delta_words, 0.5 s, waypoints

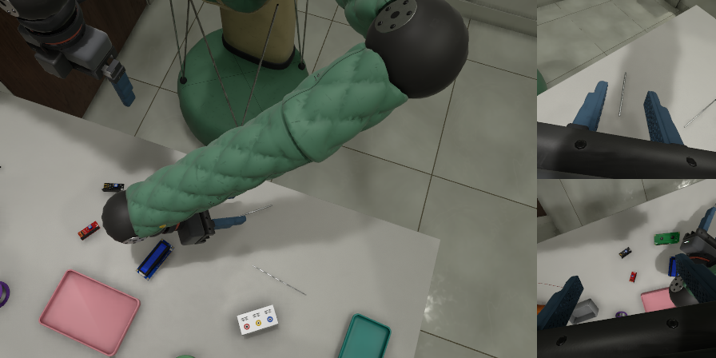R -263 598 388, 0 100 0, 90 0 -44, 110. L -61 840 264, 78 57 26, 32 -1 -95, 44. Camera 903, 1 93 36, 100 -1 0

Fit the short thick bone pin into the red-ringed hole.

R right 0 L down 4 tipaway 1 cw 1
